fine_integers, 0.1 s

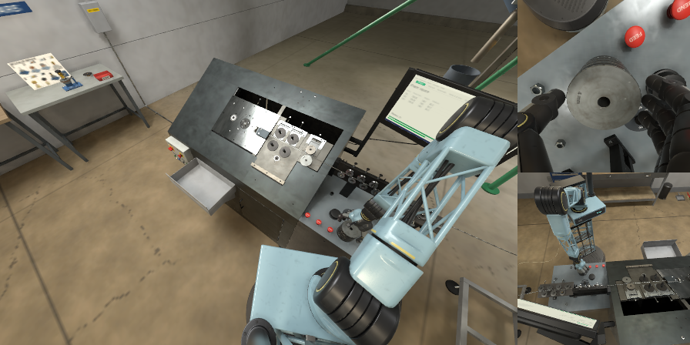R 448 -261 941, -1 0 -100, 89 45 0, 112, tips 0 -68 176, 30 67 178, 0 67 178, -30 67 178. Base. Camera 14 215 1940, 60 10 -80, 16 -99 0
44781,-26106,94071,-16417,-26711,20,11236,0,-6849,17572,3034,6717,17836,0,6717,17836,-3034,6717,17835,0,0,0

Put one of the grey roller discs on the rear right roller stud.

44796,-26099,94080,-16416,-26715,19,9374,0,-5749,17573,3034,5717,17836,0,5717,17836,-3034,5717,17835,4,1,0
